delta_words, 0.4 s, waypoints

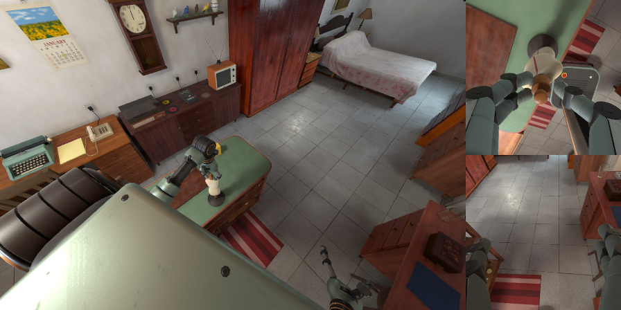R 375 663 29, 58 50 64, 73 3 -68, 126, tips 0 -75 146, 12 74 147, -12 74 147. L -118 685 404, 0 100 0, 88 0 -47, 25, tips 0 22 145, 12 -20 146, -12 -20 146. Base. Head 30 52. Camera 967, -1 78 62, 100 1 0

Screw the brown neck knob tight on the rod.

R right 0 L away 3 ccw 53 close 9t500495500i500504500m500504500 B500500500
